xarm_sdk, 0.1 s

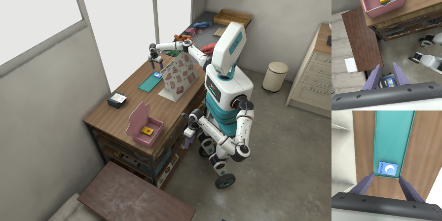R 335 -710 937, -14 -11 -98, 61 -79 0, 90. L 418 250 1041, 13 0 -99, -81 -57 -11, 45. Base. Camera 772 1000 2232, -19 -66 -73, -95 32 -4
right.set_servo_cartesian([335.1, -710.1, 937.1, -180.0, 10.2, 37.4])
right.set_gripper_position(600)
left.set_servo_cartesian([418.5, 249.5, 1041.2, -173.8, -4.6, -55.3])
left.set_gripper_position(298)
base.move(0.0, 0.0, 0.0)

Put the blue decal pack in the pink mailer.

right.set_servo_cartesian([335.9, -710.8, 909.6, -179.9, 10.2, 35.8])
left.set_servo_cartesian([418.5, 249.4, 1041.2, -173.8, -4.6, -55.3])
